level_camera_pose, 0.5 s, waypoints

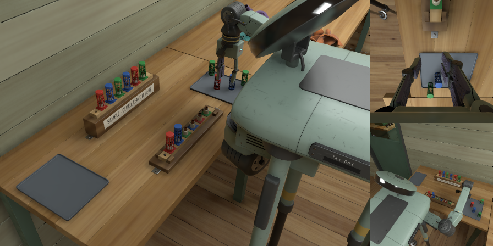R 170 741 1196, -1 100 -1, -84 0 55, 42. Base. Camera 882, 1 63 77, 100 -1 0
R542685549499600499416500555042 B500500500

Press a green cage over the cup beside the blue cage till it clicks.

R567693585500600500416500555042
